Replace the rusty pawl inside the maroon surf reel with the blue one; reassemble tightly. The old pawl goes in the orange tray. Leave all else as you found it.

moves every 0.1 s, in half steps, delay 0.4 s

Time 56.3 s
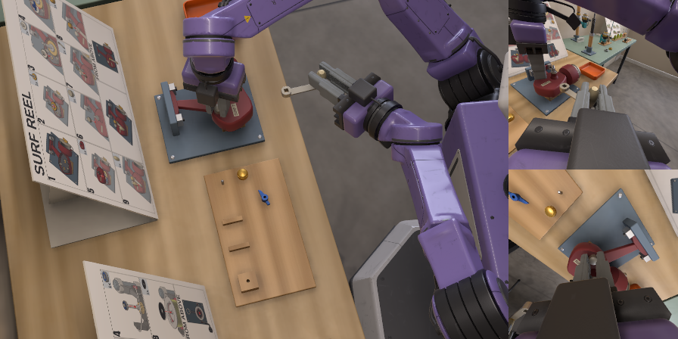C566 R474812420500600500402500519014e541773469 L517795428431517570571500570017e562753312

R502500500500364500500
R502500500500364500500
R502500500500364500500
R502500500500364500500
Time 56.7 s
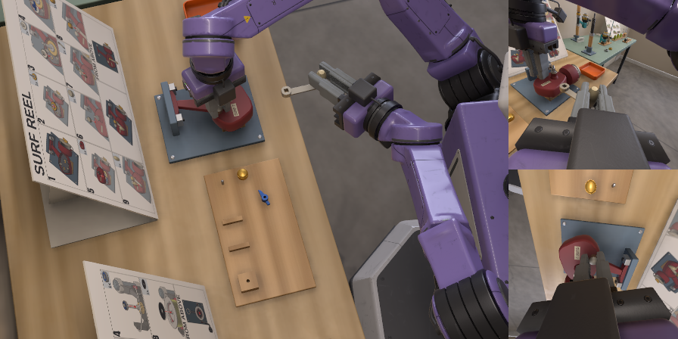C566 R474812420500600500427500432014e541772468 L517795428431517570571500570017e562753312

R502500500500364500500
R500500500500366500500
R500500500500366500500
R500500500500364500500
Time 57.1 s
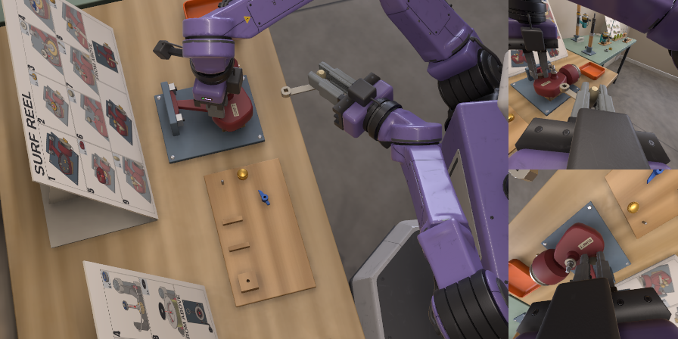C566 R474812420500600500502500400014e541772468 L516795428431517570571500570017e562753312

R500500500500364500500
R500500500500364500500
R500500500500366500500
R500500500500364500500
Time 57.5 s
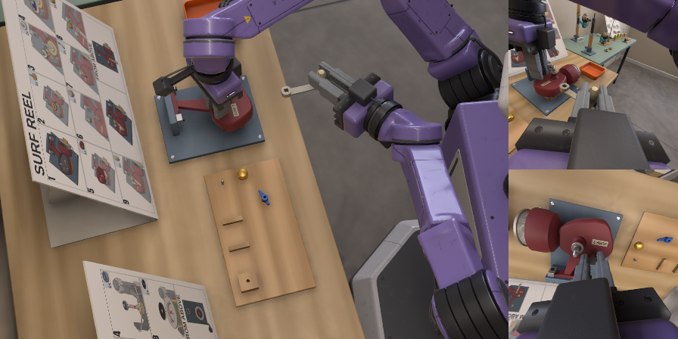C566 R474812420500600500575500434014e541771468 L517795428431517570571500570017e562753312

R500500500500364500500
R500500500500364500500
R500500500500366500500
R500500500500372500500
